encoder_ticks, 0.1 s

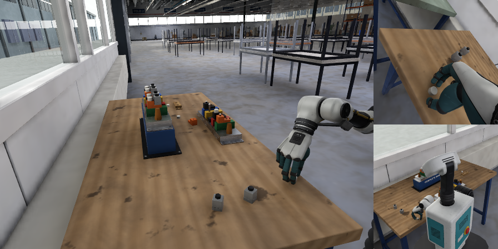R joints 3 8 109 19 -77 -17, 449 -229 896, 0 0 -100, 94 35 -1, 33, tips 15 23 125, 24 71 125, 6 71 125, -10 40 66, -21 39 60. Torso joints 448. Base. Camera 978 214 1327, -34 -86 -37, -92 38 -4
2086,2134,3293,2260,1168,1857,33,15,23,125,24,71,125,6,71,125,-10,40,66,-21,39,60,448,0,0,2048

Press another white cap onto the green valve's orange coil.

2086,2134,3293,2259,1168,1858,25,15,30,125,24,66,125,6,66,125,-10,41,66,-21,39,59,448,0,0,2048
